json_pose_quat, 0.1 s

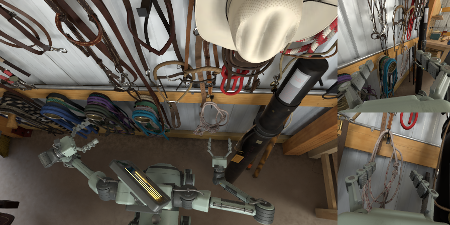R 412 -370 779, 91 3 41, 2 -100 3, 98. L 331 246 1125, 63 -78 -7, -74 -62 24, 116. Camera 69 -285 2098, 35 16 -92, 9 -99 -14
{"right": {"position": [0.412, -0.370, 0.779], "rotation": [0.001, 0.543, 0.017, 0.839], "gripper": 0.098}, "left": {"position": [0.331, 0.246, 1.125], "rotation": [0.368, 0.693, -0.233, 0.574], "gripper": 0.116}}

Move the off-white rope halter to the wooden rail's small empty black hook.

{"right": {"position": [0.410, -0.369, 0.779], "rotation": [0.001, 0.542, 0.017, 0.840]}}
